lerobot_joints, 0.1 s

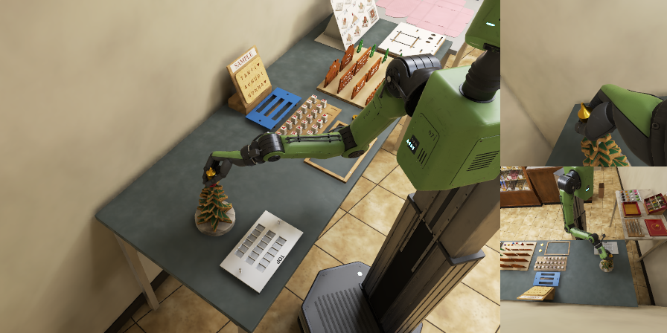R joints 2 18 106 -47 81, 588 -258 222, 66 41 -63, 58 -81 8, 0, tips 20 40 123, 17 52 124, 7 45 63, -11 43 56. Torso joints 891. Base. Camera 655 496 1159, -17 -63 -76, -97 25 1
{"j1.pos": 2.4, "j2.pos": 18.1, "j3.pos": 106.5, "j4.pos": -47.4, "j5.pos": 80.9, "grip.pos": 0, "thumb_x.pos": 20.2, "thumb_y.pos": 39.9, "thumb_z.pos": 122.9, "index_x.pos": 16.8, "index_y.pos": 52.4, "index_z.pos": 124.5, "middle_x.pos": 7.0, "middle_y.pos": 44.9, "middle_z.pos": 63.2, "ring_x.pos": -10.6, "ring_y.pos": 43.0, "ring_z.pos": 56.1, "t1.pos": 891.3, "forward.pos": 0.0, "left.pos": 0.0, "turn_left.pos": 0.0}

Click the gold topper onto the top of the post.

{"j1.pos": 2.2, "j2.pos": 18.0, "j3.pos": 106.1, "j4.pos": -46.7, "j5.pos": 80.8, "grip.pos": 0, "thumb_x.pos": 17.5, "thumb_y.pos": 41.2, "thumb_z.pos": 123.0, "index_x.pos": 16.6, "index_y.pos": 50.3, "index_z.pos": 123.4, "middle_x.pos": 6.0, "middle_y.pos": 43.9, "middle_z.pos": 66.2, "ring_x.pos": -10.6, "ring_y.pos": 42.0, "ring_z.pos": 57.9, "t1.pos": 891.3, "forward.pos": 0.0, "left.pos": 0.0, "turn_left.pos": 0.0}
